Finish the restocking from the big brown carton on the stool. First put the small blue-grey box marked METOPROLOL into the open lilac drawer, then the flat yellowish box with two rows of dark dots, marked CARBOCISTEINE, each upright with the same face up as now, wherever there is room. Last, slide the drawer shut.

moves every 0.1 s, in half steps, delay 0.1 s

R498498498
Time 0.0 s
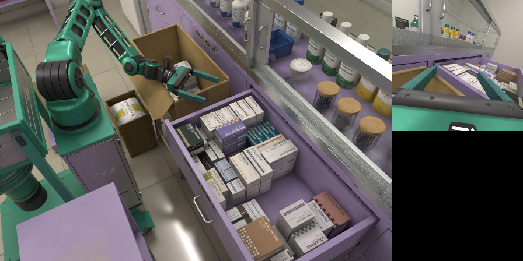C550 R500722486591510459459494409128e370654559

R497494505503500504500
R496488515503500508490
R495480531509500515500
R492474548512502522479
R484470561515502528500
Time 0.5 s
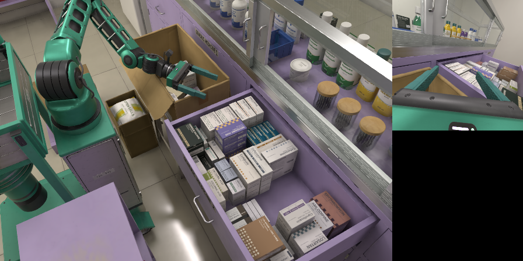C550 R499718492589521459459495409107e370636556

R476474573517500532490
R467484583518500534500
R458496590518502536489
R448518592518502536500
R443538586518502534500e520454472
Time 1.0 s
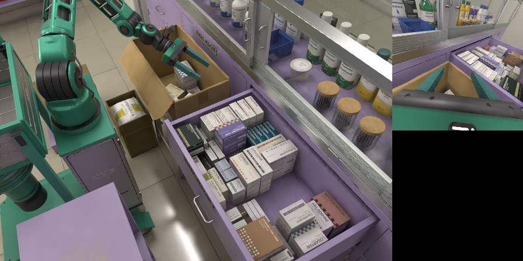C550 R490717514577552464459497409086e370600541

R442556579518500534500
R444568568518500534500
R453574557518502534500
R457580548518502536500
R464580538518502534500
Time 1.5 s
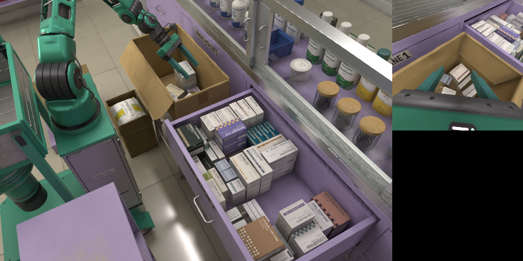C550 R477735532557578473459498409086e378594537

R469580532517502532500
R478570524514500524500
R486554512509500517500
R491532506506500509500
R496512501
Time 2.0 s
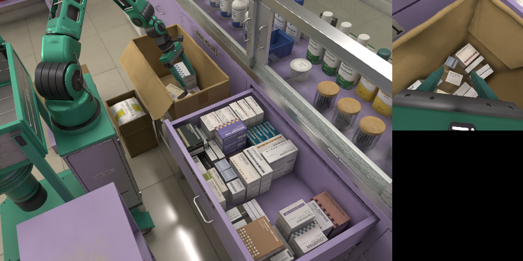C550 R473751537541589481458500409086e390597537

hold
hold
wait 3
R498496498
hold
hold
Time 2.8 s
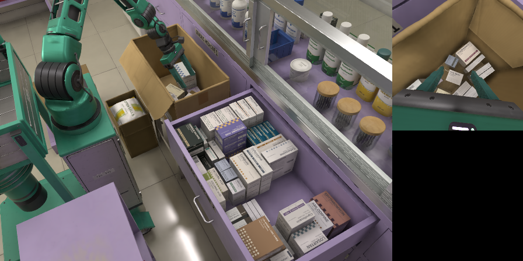C550 R472751537541589481459500409086e391597537

R500498500
R510506498500500502500
R520518499503500506500
R536538498504500510500
R548552498506500511497
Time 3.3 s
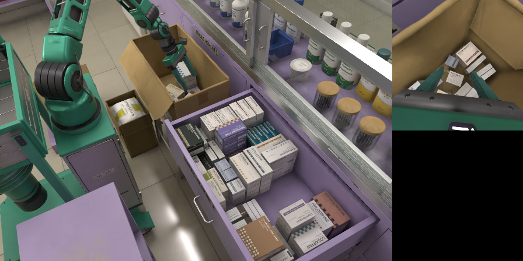C550 R475753537539590482458500409086e394598537

R550564498506500511500
R540564499506500509500
R524554500503500506500
R510538500e535556516
R500518502e518540513
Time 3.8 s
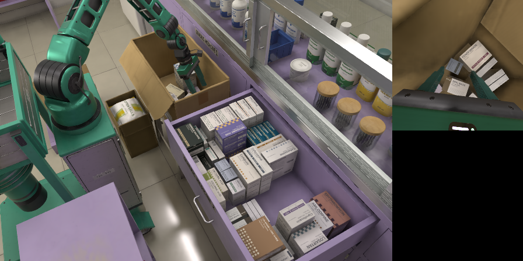C550 R485769536531594485458499409083e410611540

R500506500502500500500e515528508
hold
hold
R505510505500498498500
R513528508497496496500
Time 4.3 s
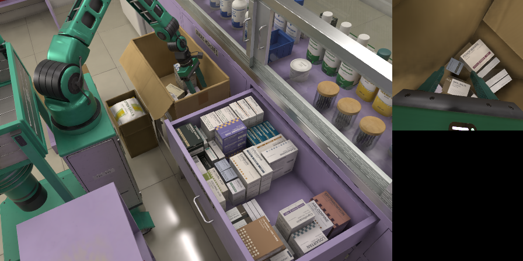C550 R486772537532594486459500409083e411614541

R513550508497496496500
R509562507499496496500
R502570502
R500568500
R500556500
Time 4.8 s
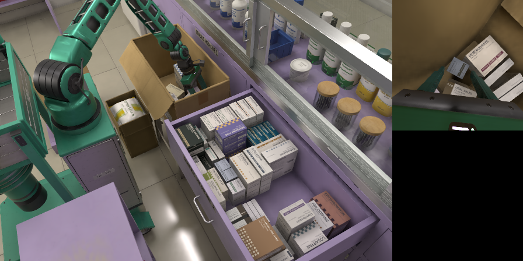C550 R489788538534593485461500408083e414629546

R498540500
R498530500
R498526498
R498516498
hold
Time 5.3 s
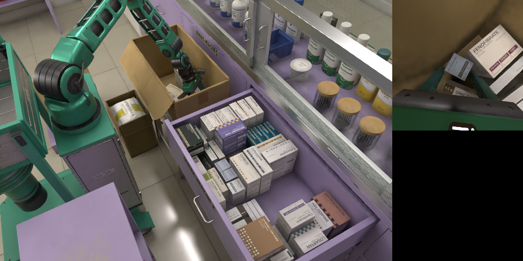C550 R488797538534593485461500408083e416637547

hold
R500496500500500500497
hold
R500498498
hold
R498498498500500500497
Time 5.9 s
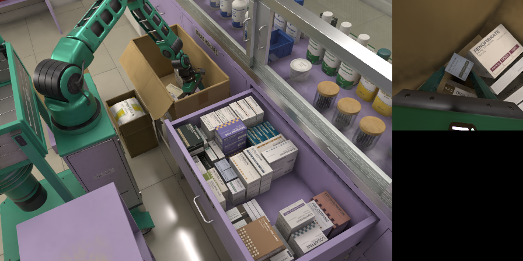C550 R488797538534593485461500408080e416637547

hold
R500498500500500498497
R500498500
R498498500500500500497
hold
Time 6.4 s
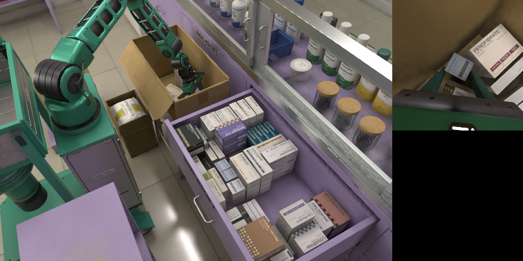C550 R488797538534593485461500408071e416637548

R500498498500500500497
hold
R500498500500500500497
hold
R498496500500500500497
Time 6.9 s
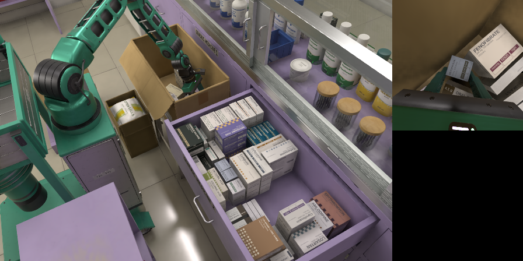C550 R488797538534593485461500408065e416637547

hold
R500498498500500500497
R500498498
R500496498
R498482500502500500497
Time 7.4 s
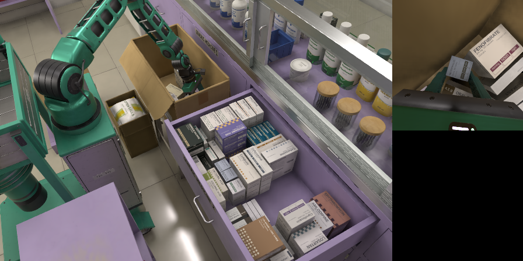C550 R488797538534593485461500408063e416637547

R498464500
R500440500
R498422498
R498408500
R498406500
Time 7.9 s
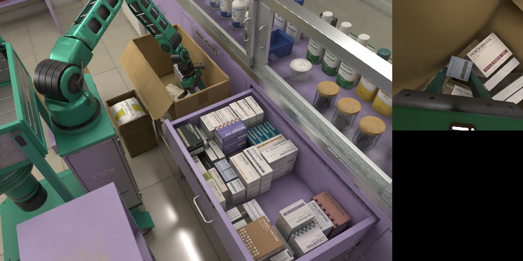C550 R488783538534593486461501408063e413623544

R500424500
R500444498
R498472498
hold
hold
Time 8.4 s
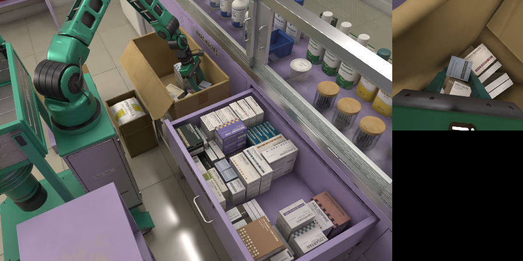C550 R488769538534593486461500408063e410613541

hold
R498480498
R498460498
R497428494500502498500
R496410488e486454478
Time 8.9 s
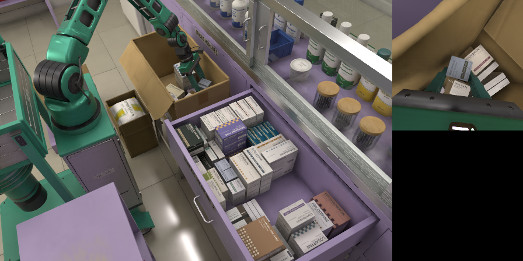C550 R488762538534593486461500408063e408607538

R494392479500504500500e483440468
R495390468500506500500e487436460
R497386458500508500500
R500394451498508500500
R506398440498508500500
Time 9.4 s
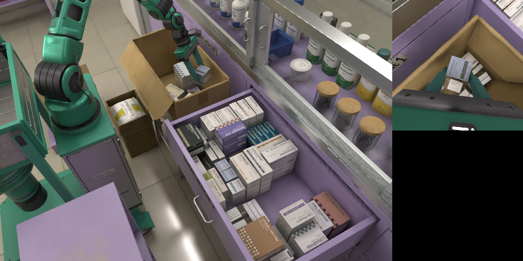C550 R488734529534593484456501410063e401585524

R511404433498508500500
R520412424500508500500
R523420417500508500500
R530430412500506500500
R535438409500506500500
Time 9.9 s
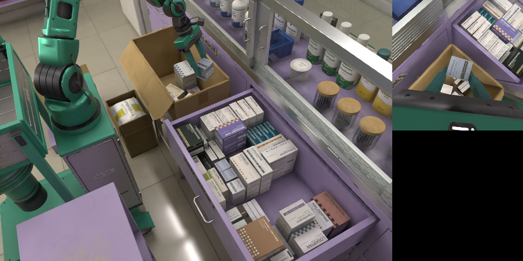C550 R493713510532593482450501413063e399570506

R542446402500508500500e533494476
R543454404498506500500e538502484
R548462401498506500500e546508486
R550468400500506500500e555512487
R552474400500506498500
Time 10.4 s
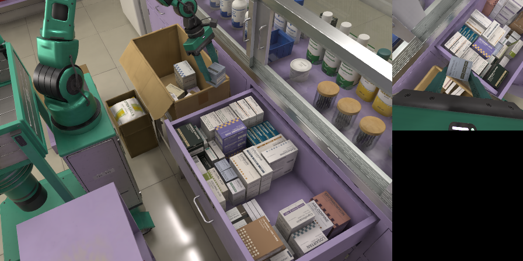C550 R505702484530593480446500416063e405565496

R552478400
R554486400500504498500
R558490397500504500500
R560496399500504500500
R560500401500504498500
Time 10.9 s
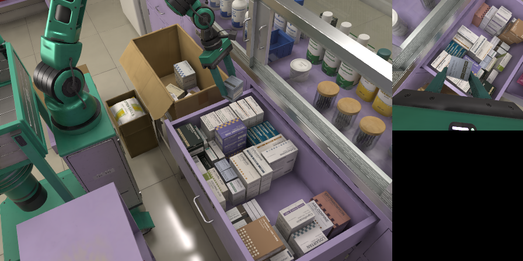C550 R520699458530593479443500418063e418567489

R561506403500504498500
R561512403500504500500
R561518407500504500500
R564524408
R564530410500502498500
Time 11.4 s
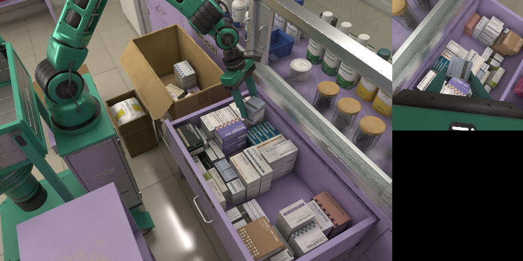C550 R537704433529593478440500420063e438577481

R562534413500502498500
R565540414500502498500
R565542416500502498500
R565548418
R566552420500502498500
